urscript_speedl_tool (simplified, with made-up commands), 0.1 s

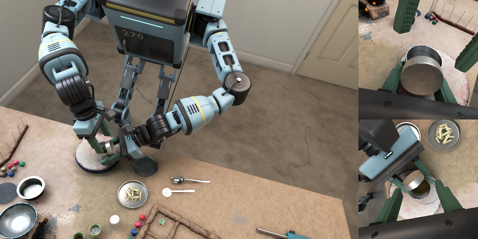R -126 692 515, 33 94 -5, -14 0 -99, 60. L -126 767 515, -82 51 -27, -31 0 95, 47. Camera 814, 12 73 68, 99 -17 0

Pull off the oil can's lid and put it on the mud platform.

right: speedl(in_tool([0.000, 0.000, 0.000, 0.00, 0.00, 0.00]), a=5)
right: rq_move(110)
left: speedl(in_tool([0.000, 0.000, 0.000, 0.00, 0.00, 0.00]), a=5)
left: rq_move(168)
